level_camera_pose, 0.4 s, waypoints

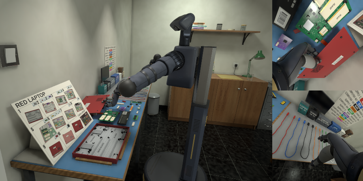R 106 348 1627, 0 100 0, -90 0 43, 96, tips 15 -12 123, 21 106 124, 4 106 125, -13 107 122, -28 104 102. L -223 456 1158, -92 28 28, -27 -96 8, 0, tips 16 -42 123, 20 -53 124, 4 -51 124, -12 -52 120, -26 -53 108. Base. Camera 522, 1 29 96, 100 -4 0
R526587657500600500410500543096t500500500i500500500m500500500r500500500l500500500 L444614540408528528473404508000t500500500i500500500m500500500r500500500l500500500 B500500500

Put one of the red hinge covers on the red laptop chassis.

R526587657499600500410499543096 L446611539405512529489401503000t504460475i499522489m501513493r500502500l499500500
